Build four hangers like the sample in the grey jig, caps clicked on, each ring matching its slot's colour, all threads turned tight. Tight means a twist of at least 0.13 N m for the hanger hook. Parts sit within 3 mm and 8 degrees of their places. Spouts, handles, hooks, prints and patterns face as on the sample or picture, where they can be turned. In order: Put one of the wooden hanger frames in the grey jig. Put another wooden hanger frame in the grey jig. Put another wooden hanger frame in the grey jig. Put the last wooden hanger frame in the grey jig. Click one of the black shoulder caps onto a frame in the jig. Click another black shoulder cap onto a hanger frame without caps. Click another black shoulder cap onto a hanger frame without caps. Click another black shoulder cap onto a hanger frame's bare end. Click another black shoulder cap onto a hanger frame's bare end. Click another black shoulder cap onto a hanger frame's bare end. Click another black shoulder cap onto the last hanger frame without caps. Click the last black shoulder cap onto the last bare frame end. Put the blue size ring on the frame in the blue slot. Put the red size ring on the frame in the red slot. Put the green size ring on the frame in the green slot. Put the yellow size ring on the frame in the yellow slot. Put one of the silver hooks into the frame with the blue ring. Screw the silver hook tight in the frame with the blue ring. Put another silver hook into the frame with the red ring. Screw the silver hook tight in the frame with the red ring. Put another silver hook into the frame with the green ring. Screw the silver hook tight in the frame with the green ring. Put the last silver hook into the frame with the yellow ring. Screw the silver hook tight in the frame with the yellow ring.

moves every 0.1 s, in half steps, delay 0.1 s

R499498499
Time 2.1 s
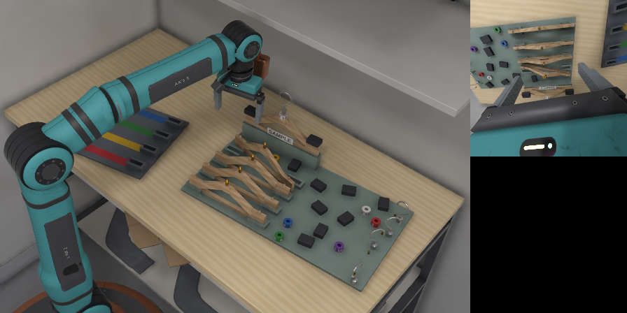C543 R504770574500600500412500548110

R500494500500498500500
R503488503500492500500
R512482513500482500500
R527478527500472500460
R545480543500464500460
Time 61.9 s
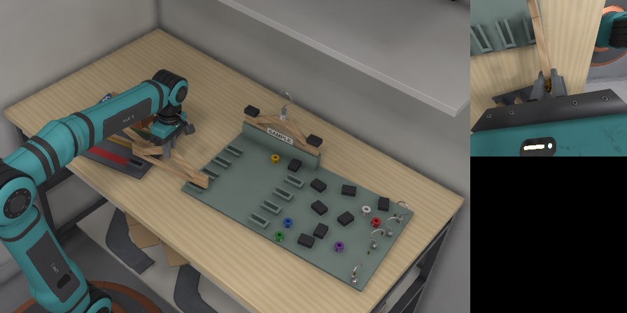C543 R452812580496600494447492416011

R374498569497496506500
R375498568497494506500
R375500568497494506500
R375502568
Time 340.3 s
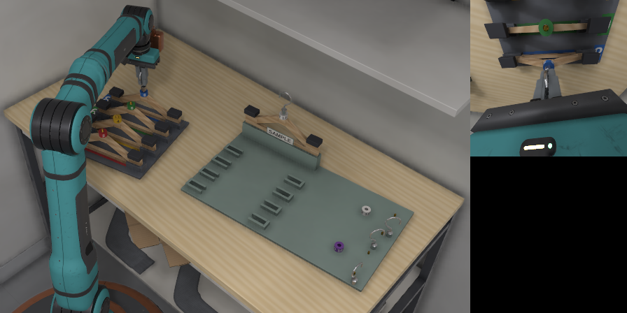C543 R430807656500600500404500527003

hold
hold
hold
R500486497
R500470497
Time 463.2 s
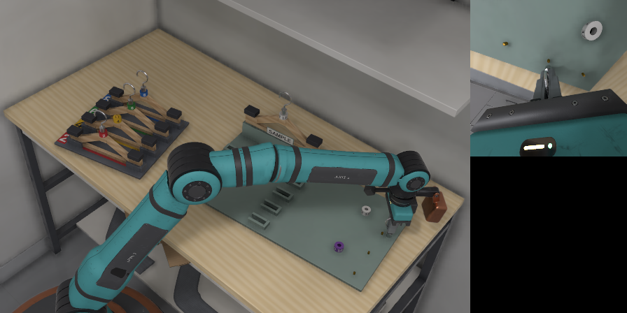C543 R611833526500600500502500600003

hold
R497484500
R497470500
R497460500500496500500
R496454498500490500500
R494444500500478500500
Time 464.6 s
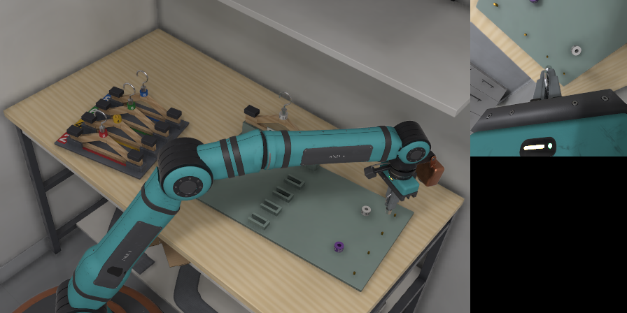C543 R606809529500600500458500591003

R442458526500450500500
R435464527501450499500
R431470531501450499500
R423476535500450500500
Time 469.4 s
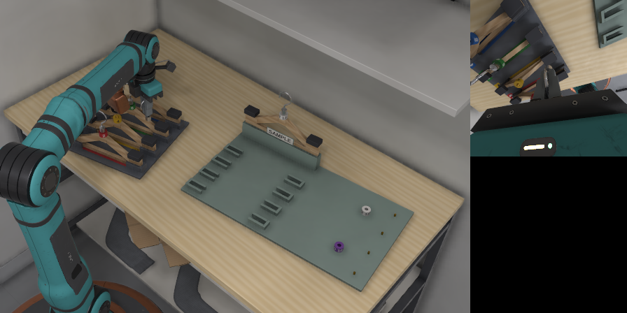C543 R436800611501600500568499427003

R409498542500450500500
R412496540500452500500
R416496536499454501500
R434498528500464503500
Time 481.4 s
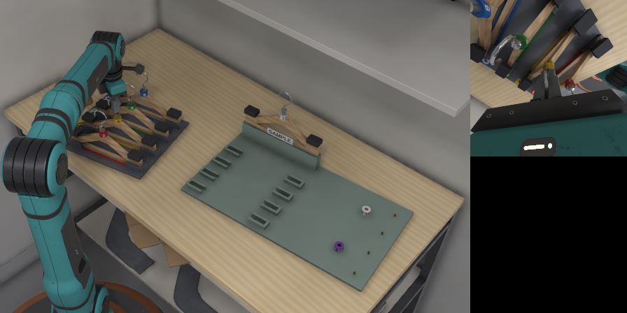C543 R412808622500600500538500408003

R500500497500640500500
R500500497500638500500
R500500497500638500500
R500500497499638499500
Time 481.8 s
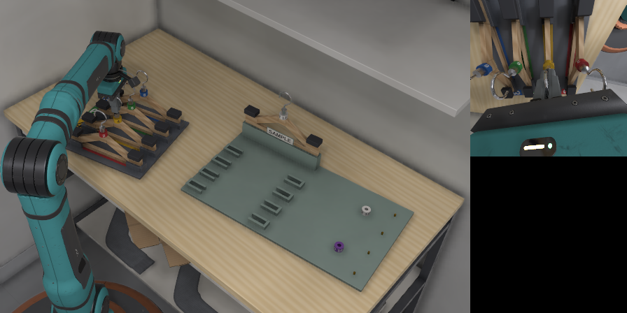C543 R412808622500600501461500408003

R500500497499640499500
R500500497499640499500
R500500497500640500500
R500500497500638500500
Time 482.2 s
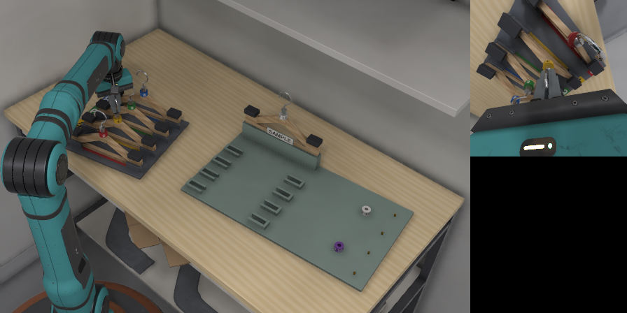C543 R412808622500600501407500463003

R500500497500638500500
R500500497499638501500
R500500497499638501500
R500500497499638501500
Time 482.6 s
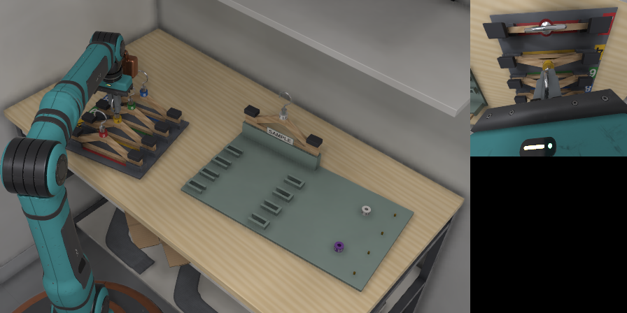C543 R412808622500600501408500540003

R500500497500640500500
R500500497500640500500
R500500497500640500500
R500500497500638503500
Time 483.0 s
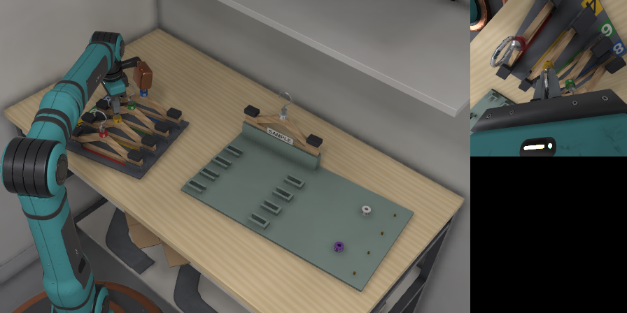C543 R412808622501600500464500593003

R500500497501638501500
R500500497501638501500
R501500499501638501500
R500500500501638501500
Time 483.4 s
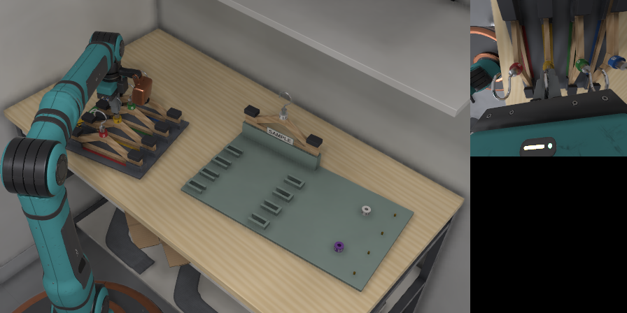C543 R412808622501600500541499591003

R500500500501640501500
R500500497501640501500
R500500497501632501540
R501500499501594501540
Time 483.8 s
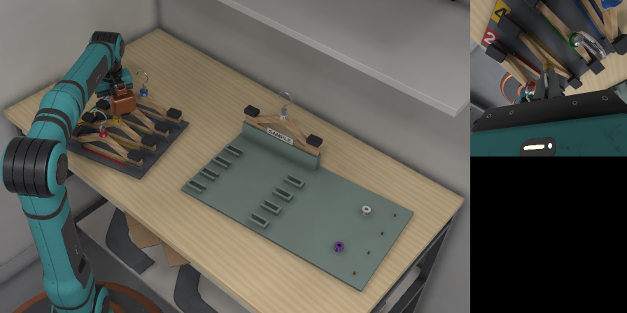C543 R412808622500600500594500535003

R501500499501552501540
R499498499500520500523
hold
hold
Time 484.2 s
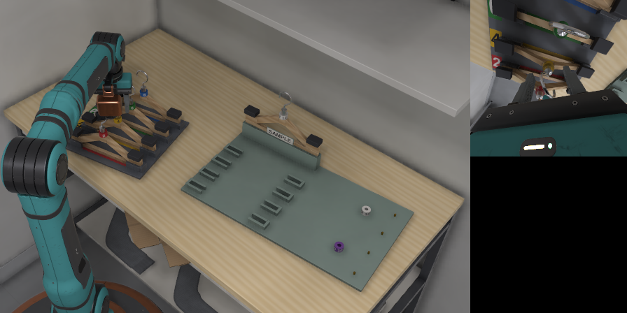C543 R412808622500600500600500503056

R501498499500492500500
R501496499500456500500
R500496497500414500500
R500494497500382500500
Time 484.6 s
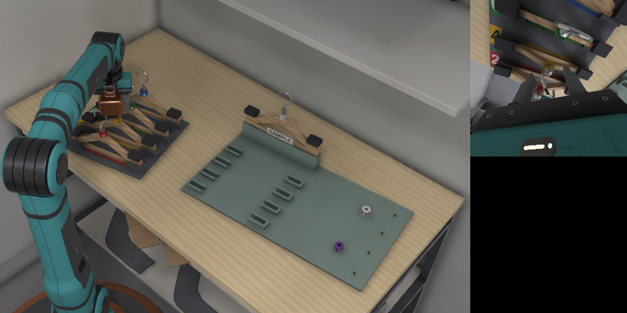C543 R412808622500600500599500516056

R500496497500368500500
R499496499500362500500
R499498499500360500500
R499498499500360500500
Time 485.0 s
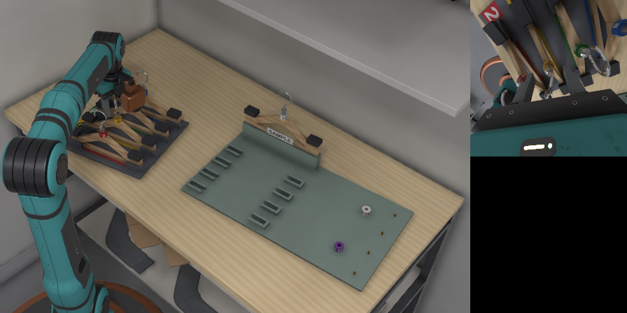C543 R412808622500600500562500578056

R500498497500362500500
R500498497500362500500
R500498497500362500500
R500498497500362500500
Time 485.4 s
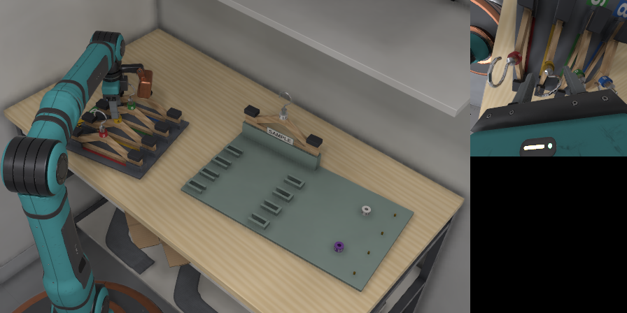C543 R412808622500600499488501599056

R500498497501362501500
R500498497501362501500
R500496497501362501500
R501496499501360499500
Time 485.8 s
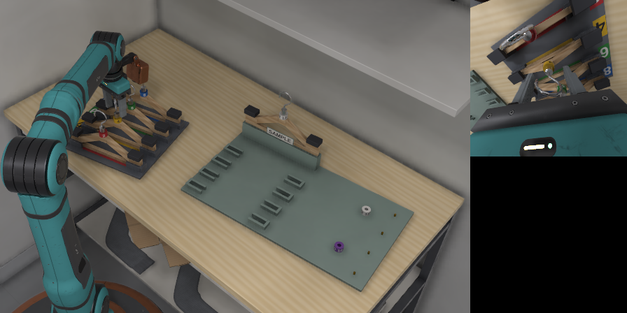C543 R412808622500600500421500561056

R501498499501360499500
R500498497500360500500
R499498499500362500500
R499498499500362500500
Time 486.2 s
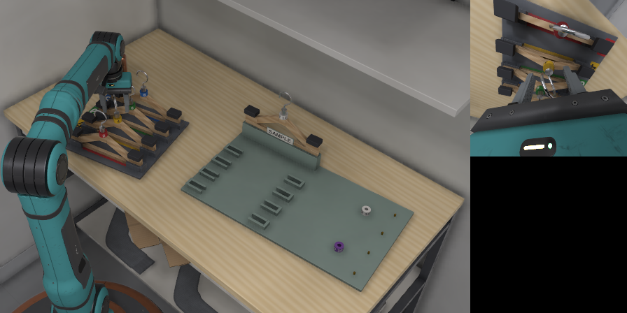C543 R412808622500600500401500486056

R499498499500362500500
R500498497500362500500
R501498499500362500500
R501498499500362500500
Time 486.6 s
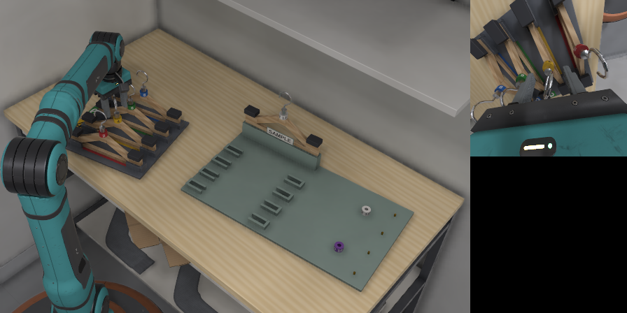C543 R412808622500600500440501420056

R501498499500362500500
R500498497500362500500
R500498497500360500500
R499498499499360499500
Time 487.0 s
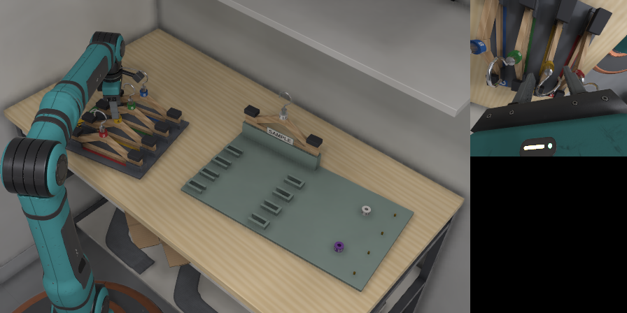C543 R412808622500600501514501401056

R499498499499360499500
R499496499499362499500
R500496497500370500500
R500498497500406500500
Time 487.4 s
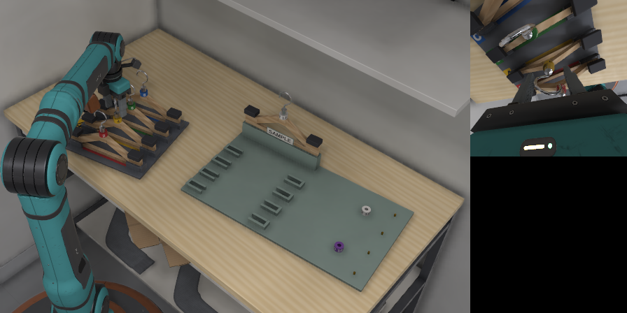C543 R412808622500600500581500441056

R501498499500448500500
hold
R500498500500494500460
R500498497500500500460
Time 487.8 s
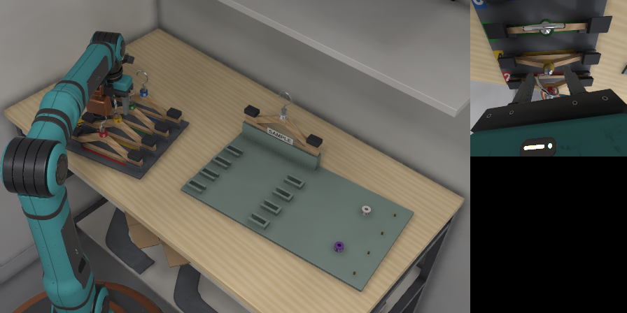C543 R412808622500600500595500469056

R500498497500500500460
R500498497500500500471
hold
hold
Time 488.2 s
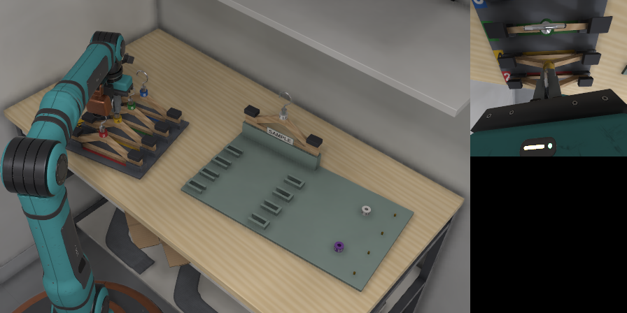C543 R412808622500600500595500469004

hold
hold
R500498497500544500500
R500500497500588500500
R500500497500622500500
